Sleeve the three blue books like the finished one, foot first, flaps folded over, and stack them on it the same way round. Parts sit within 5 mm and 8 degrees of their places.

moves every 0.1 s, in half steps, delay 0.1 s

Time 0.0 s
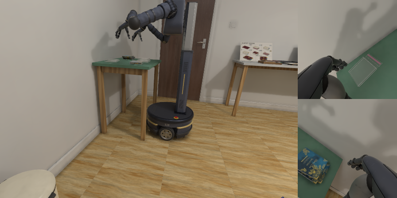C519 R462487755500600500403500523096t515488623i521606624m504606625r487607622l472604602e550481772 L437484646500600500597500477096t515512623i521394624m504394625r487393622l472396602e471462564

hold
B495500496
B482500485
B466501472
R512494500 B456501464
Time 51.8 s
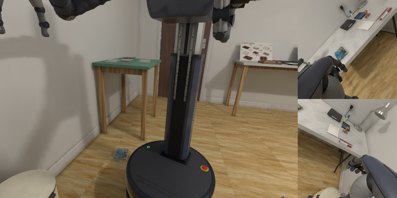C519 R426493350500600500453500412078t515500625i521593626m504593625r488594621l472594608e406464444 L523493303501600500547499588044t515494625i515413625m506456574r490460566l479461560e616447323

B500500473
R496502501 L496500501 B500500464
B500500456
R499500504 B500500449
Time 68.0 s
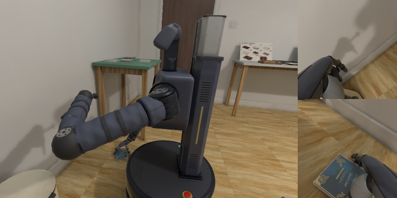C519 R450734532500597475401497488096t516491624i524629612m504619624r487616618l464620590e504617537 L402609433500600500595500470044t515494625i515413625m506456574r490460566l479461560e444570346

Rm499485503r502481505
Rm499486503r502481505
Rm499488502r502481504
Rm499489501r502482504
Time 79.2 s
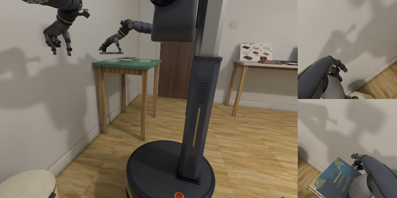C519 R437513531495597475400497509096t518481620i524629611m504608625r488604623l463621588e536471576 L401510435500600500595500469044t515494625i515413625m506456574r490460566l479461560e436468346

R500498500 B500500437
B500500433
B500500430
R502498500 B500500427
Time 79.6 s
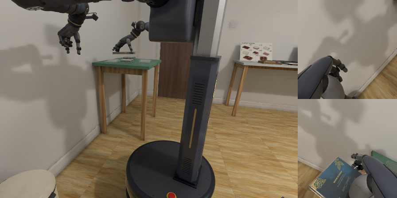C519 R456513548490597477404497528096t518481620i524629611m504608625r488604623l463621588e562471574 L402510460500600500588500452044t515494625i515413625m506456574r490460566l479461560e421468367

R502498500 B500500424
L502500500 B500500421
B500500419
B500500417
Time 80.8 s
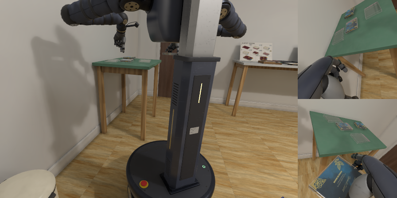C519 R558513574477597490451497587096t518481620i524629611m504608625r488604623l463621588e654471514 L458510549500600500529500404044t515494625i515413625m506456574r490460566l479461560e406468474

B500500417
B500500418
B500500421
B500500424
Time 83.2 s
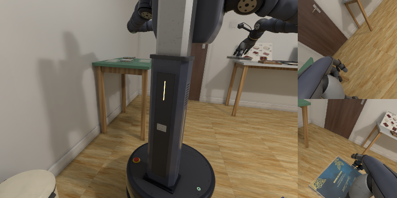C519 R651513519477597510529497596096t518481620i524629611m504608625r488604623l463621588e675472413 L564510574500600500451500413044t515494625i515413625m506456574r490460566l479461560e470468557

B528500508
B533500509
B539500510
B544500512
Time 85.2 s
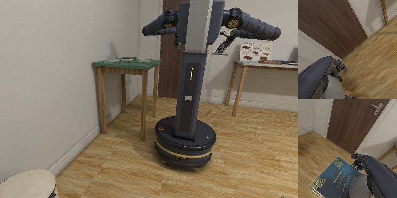C519 R678513656475597505507497600096t518481620i524629611m504608625r488604623l463621588e726472557 L581510690500600500471500404044t515494625i515413625m506456574r490460566l479461560e494468652

B567501518
B564501517
B560501516
B557501514
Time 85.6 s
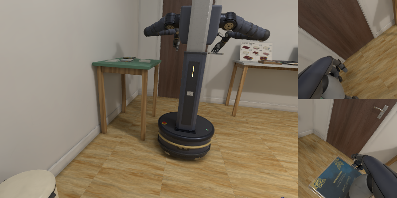C519 R680513689475597503502497600096t518481620i524629611m504608625r488604623l463621588e733472593 L581510717500600500476500403044t515494625i515413625m506456574r490460566l479461560e496468675

B553501513
B548501512
B543501511
B539501509
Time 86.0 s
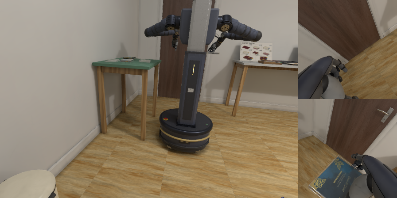C519 R680513715475597502498497600096t518481620i524629611m504608625r488604623l463621588e737472621 L581511739500600500481500402044t515494625i515413625m506456574r490460566l479461560e497468693

B534500508
B528500506
B522500506
B516500505
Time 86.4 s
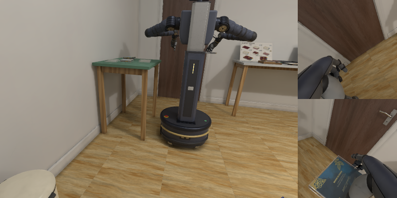C519 R680513733475597501495497600096t518481620i524629611m504608625r488604623l463621588e740472642 L580511755500600500483500401044t515494625i515413625m506456574r490460566l479461560e498468707

B510500503
hold
B501500504
B500500510
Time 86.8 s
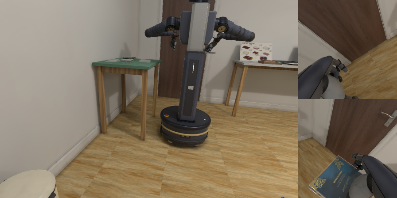C519 R680513737475597501494497600096t518481620i524629611m504608625r488604623l463621588e740472646 L579511758500600500484500401044t515494625i515413625m506456574r490460566l479461560e498468709

B500500517
B500500525
B500500532
R498498500 B500500539
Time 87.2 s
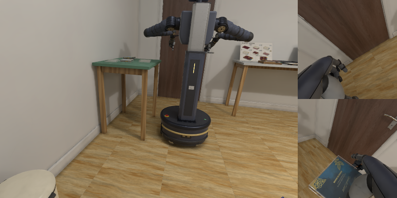C519 R675513740475597500490497599096t518481620i524629611m504608625r488604623l463621588e739472652 L573510757500600500488500401044t515494625i515413625m506456574r490460566l479461560e494468704

L498500498 B500500545
B500500551
B500500557
R498498500 B500500562
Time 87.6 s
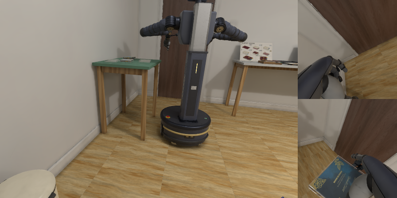C519 R658513749475597497477497597096t518481620i524629611m504608625r488604623l463621588e733472670 L555510752500600500502500400044t515494625i515413625m506456574r490460566l479461560e484468689

L498498498 B500500567
B500500571
L498500498500498500500 B500500575
L500500500 B500500578
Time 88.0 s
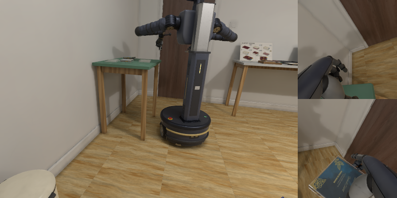C519 R628513758476597491455497589096t518481620i524629611m504608625r488604623l463621588e717472702 L527510737500600500524500403044t515494625i515413625m506456574r490460566l479461560e470468656

B500500581
B500500582
B500501584
B500501585
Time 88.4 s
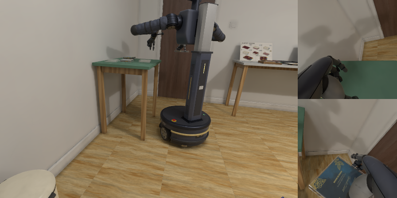C519 R599513760479597486437497578096t518481620i524629611m504608625r488604623l463621588e700472721 L505510719500600500545500411044t515494625i515413625m506456574r490460566l479461560e467468632

L500500498 B500501585
B500501584
B500501582
B499501580
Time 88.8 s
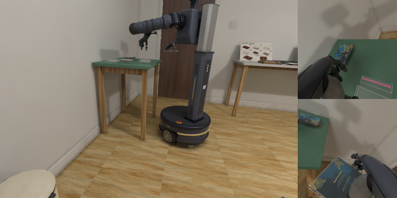C519 R564513755483597481420497559096t518481620i524629611m504608625r488604623l463621588e672472743 L483510691500600500566500425044t515494625i515413625m506456574r490460566l479461560e469468597

B499501578
B500501575
B500501571
B500501566
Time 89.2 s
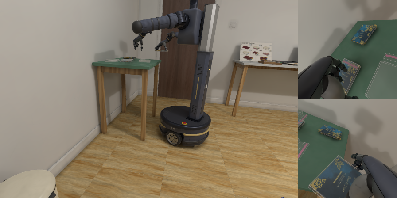C519 R534513742488597478408497539096t518481620i524629611m504608625r488604623l463621588e642472755 L471510660500600500582500443044t515494625i515413625m506456574r490460566l479461560e479468566

B500501561
B500501555
L502498502 B499501549
B499501543
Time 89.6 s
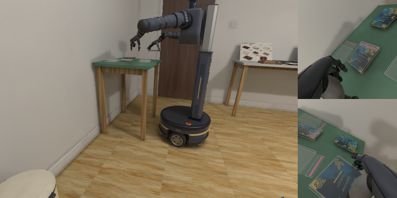C519 R513513727492597476402497521096t518481620i524629611m504608625r488604623l463621588e617472760 L466510635500600500591500459044t515494625i515413625m506456574r490460566l479461560e491468544

B500501537
R502498502 B500501531
B500501523
L500500502 B499501515
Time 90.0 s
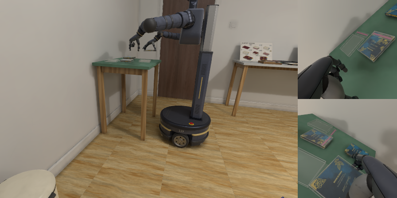C519 R501513716495597475401497510096t518481620i524629611m504608625r488604623l463621588e601472761 L465510619500600500595500470044t515494625i515413625m506456574r490460566l479461560e501468531

R502500502 L500500502500502500500 B499501508
hold
hold
R500498500 L500500500
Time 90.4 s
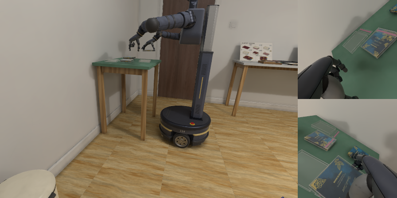C519 R499513713496597475400497507096t518481620i524629611m504608625r488604623l463621588e597472761 L466510615500600500596500472044t515494625i515413625m506456574r490460566l479461560e504468528

hold
hold
R497502486 L501502496 B500500500
R493506471500498500500 L500506490502498500500
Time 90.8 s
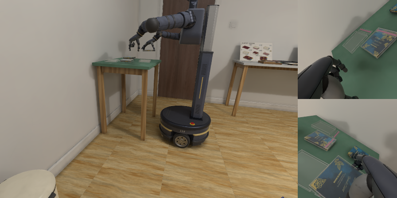C519 R499513712495597475400497507096t518481620i524629611m504608625r488604623l463621588e596472761 L466511615500600500596500472044t515494625i515413625m506456574r490460566l479461560e504468528

R484510448 L501514484504496499500
R479512429502496502500 L502518477506496499500
R476516415502496502500 L501520473506496501500
R476516413500496502500 L501520473506496501500
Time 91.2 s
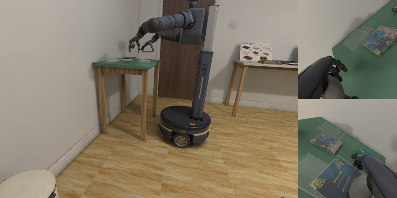C519 R495516700496597476400497504096t518481620i524629611m504608625r488604623l463621588e590478758 L466513612500600503597500474044t515494625i515413625m506456574r490460566l479461560e507469525

R476518411500494502500 L501522473506496499500
R474518413502494502500 L501522473506496499500
R474518411502496502500 L501522473506496499500
R476516411500496502500e436532451 L503522473506496499500
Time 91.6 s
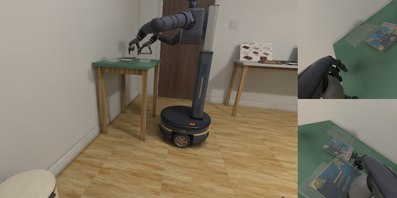C519 R490520681496597476400496501096t518481620i524629611m504608625r488604623l463621588e575488750 L466518606501600508597501477044t515494625i515413625m506456574r490460566l479461560e512470519

R476516411500496502500 L501520473506494501500
R476516413502496502500 L501520473506494501500
R476518413502494502500 L501520473506496499500
R474518413 L503522473506496499500
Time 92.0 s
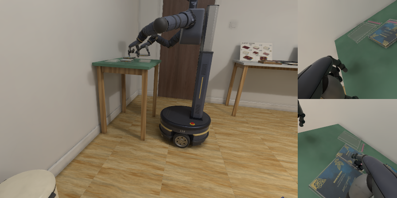C519 R484524662496597477400495497096t518481620i524629611m504608625r488604623l463621588e562495738 L466523601500599512598502481044t515494625i515413625m506456574r490460566l479461560e517470514

R476518411500496502500 L503522473506496499500
R476518413501496504500e456514435 L501522473506496499500
R476522415501496504500 L501520473506496501500
R477526419500496502500 L502520475506496501500
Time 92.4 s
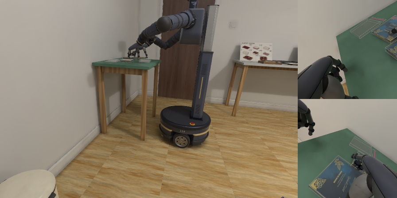C519 R478529641495597478400493494096t518481620i524629611m504608625r488604623l463621588e549500720 L467528594500598517599503484044t515494625i515413625m506456574r490460566l479461560e523468508

R481532430500496500500 L502518479506496499500
R484534446500496502500 L501512484504496499500
R492532467 L502508489502498500500
R497526484
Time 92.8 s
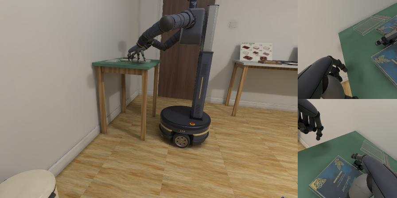C519 R474536629495597478401493491096t518481620i524629611m504608625r488604623l463621588e545503710 L467531591500598520599503487044t515494625i515413625m506456574r490460566l479461560e526468506

R499516496 L500500500
R500508500
hold
R500500500
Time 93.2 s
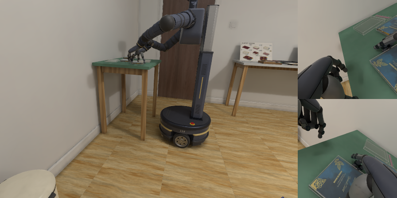C519 R474539628495597478401492491096t518481620i524629611m504608625r488604623l463621588e546504708 L467531591500598520599502487044t515494625i515413625m506456574r490460566l479461560e526467506

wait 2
Rt500499500m500515496r498516494
Rt499500500m500519494r497519493
Rt500499500m500519493r496518492
Rm500513494r498517489
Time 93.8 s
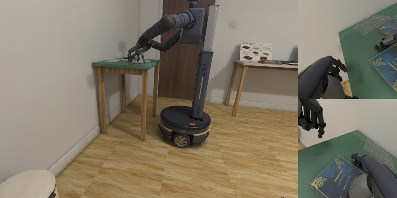C519 R474539628495597478401492491096t518481620i524629611m503624621r485620617l463621588e546504708 L467531591500598520599503487044t515494625i515413625m506456574r490460566l479461560e526467506

Rm500507498r500510494
Rr501504497
Rr501499501
Rm501500500
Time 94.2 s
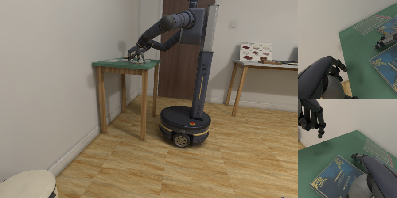C519 R474539628494597478401492491096t518480620i524629611m504633618r485630611l463621588e546504708 L467531591500598520599503487044t515494625i515413625m506456574r490460566l479461560e526467506

hold
Rt500501500
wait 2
R500496500
R500488500
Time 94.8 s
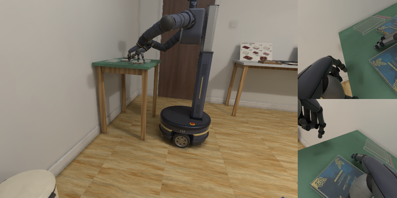C519 R474539628495597478401492491096t518481620i524629611m504633617r485630611l463621588e546504708 L467531591500598520599503487044t515494625i515413625m506456574r490460566l479461560e526467506

R498476502 L500500502
R497468507e490484510 L497500507
R488468525496502503500e496484521 L491498518
R477474543493506505500e506488531 L484498533500498500500
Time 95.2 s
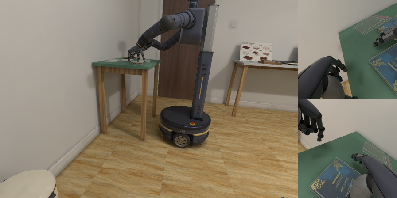C519 R474534628494597478401492491096t518481620i524629611m504633617r485630611l463621588e545502709 L467531591500598521599503487044t515494625i515413625m506456574r490460566l479461560e526468506

R467482563491508506500 L475498551
R459490577489508508500 L469498563
R456496581488510510500 L467500565
R461496574487510508500 L470498560e456518551
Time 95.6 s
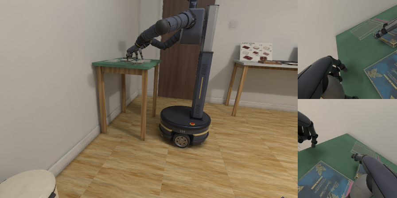C519 R467530641488595472401487497096t518481620i524629611m504633617r485630611l463621588e547500717 L462531601500598521599502488044t515494625i515413625m506456574r490460566l479461560e518473514

R472498556491506506500 L478498545500498502500
R481498538495504505500 L485498527
R491498518 L492500514
hold
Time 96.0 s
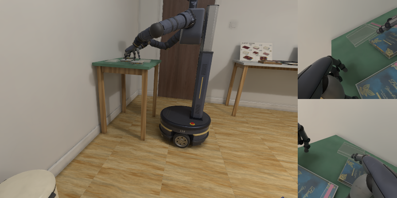C519 R460529653482593467402482503096t518481620i524629611m504633617r485630611l463621588e552500723 L457531611500598520599503488044t515494625i515413625m506456574r490460566l479461560e511476523

hold
hold
R494500511498502502500t497511504i498478511m500475507r502473511l505492508 L496500509
R485500527496504503500t497518504i497467514m500461508r503465511l509474519 L490500522
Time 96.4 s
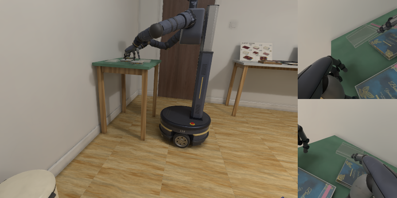C519 R459529654482592466402482503096t518481620i524628612m504632618r485629612l463621588e552500724 L456531612499598521599503489044t515494625i515413625m506456574r490460566l479461560e511477523

R474500549493506505500i498472510 L481500540
R465496565489508508500t499506501i499485503r501488501 L473500554
R459496577489510508500m500495500r500496500 L469498563500498500500
R456496581490510510500t500499500e511486526 L467500565
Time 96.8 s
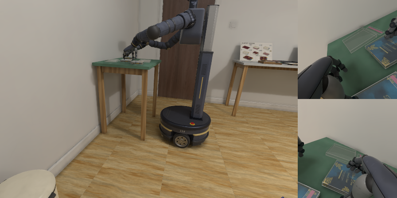C519 R453529665476589462403478509082t515498625i521594625m504595625r488595622l472595607e554499727 L451531621500598521599503489044t515494625i515413625m506456574r490460566l479461560e506479531

R456496581488510510500t500501500 L467502565
R458498581488510510500t500503500l500501500 L467504563e471504566
R461502576488510510500t500505501i500496501m500498500 L468506561
R464506570489508508500t500501500i500500501m499500500 L472508556500498500500
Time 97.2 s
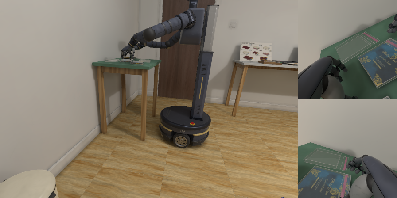C519 R443528682466584457406472519079t515500625i521593625m504593625r488594622l472595607e556497732 L444531635500598521599503489044t515494625i515413625m506456574r490460566l479461560e500481545

R471508552493506505500t500504500i500497500m500499500 L481508542
R481506532497504505500t501512500i500494500m500497500 L487504527
R492506514498502502500t501520500i500489500m500494500 L494500511
Rt500495499i500504500m500502500
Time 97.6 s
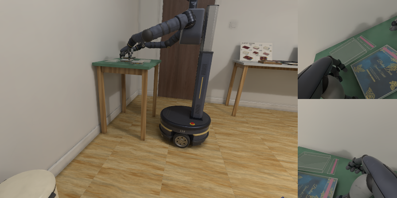C519 R438530692462580454408469524065t515509625i521587626m504591625r488594622l472595607e555495733 L440533643500598520599502490044t515494625i515413625m506456574r490460566l479461560e497482556

hold
hold
R494506499 L500508500
R486512499 L500516502
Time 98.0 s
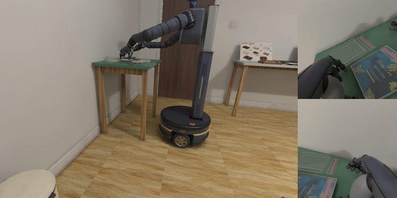C519 R437530692461580454408469524077t515501624i521593626m504593625r488594622l472595607e555495732 L440533643500598521599502490044t515494625i515413625m506456574r490460566l479461560e497483556

R481520497 L501524506
R483522495 L501526508
R490520490 L503522514
R495512483 L504514520
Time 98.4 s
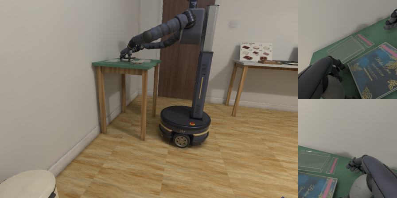C519 R434534691462580454408469524077t515501624i521593626m504593625r488594622l472595607e552494730 L440538645500598520599502490044t515494625i515413625m506456574r490460566l479461560e497485558

R498506480 L502504520502498502500
R499502482 L502502520
R499492486 L503496516
R498484490t506498501 L503484514500502500500t505499500i502500501e493488505
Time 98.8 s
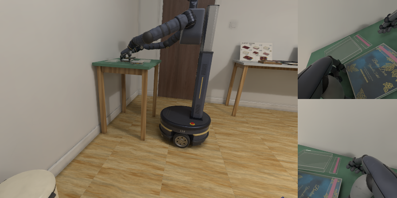C519 R434535688462580454408469524077t509502624i521593626m504593625r488594622l472595607e551496727 L440539648499598521600503491045t511494624i513413625m506456574r490460566l479461560e497486561

R499466492t510498501 L502464510t506499500i503500501e490480502
R499450492t513499501 L503450508t507499500e491478497
R501452492t515500501 L505452505
R501464492t516501501 L503466508t508499500i503501500
